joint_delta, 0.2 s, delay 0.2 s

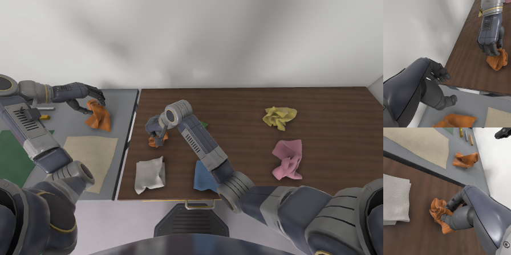R joints -35 30 -4 77 19 -76 -31, 436 146 865, -1 -4 -100, 35 94 -4, 5, tips 14 40 124, 16 60 125, 3 60 125, -13 53 122, -28 55 110. L joints 45 43 -5 77 59 -109 -66, 495 372 1002, 15 -19 -97, -61 75 -25, 40, tips 15 -19 125, 21 -74 126, 4 -75 125, -12 -75 122, -28 -77 109. Torso joints 623. Base. Head 0 57. Camera 103 2 1471, 54 0 -84, 0 -100 0

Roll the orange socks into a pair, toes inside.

R508583481422499417458495t506536479i503477491m501489496r500500500l500500500 L500500500500500500500499t500500500i500500500m500500500r500499500l500499500
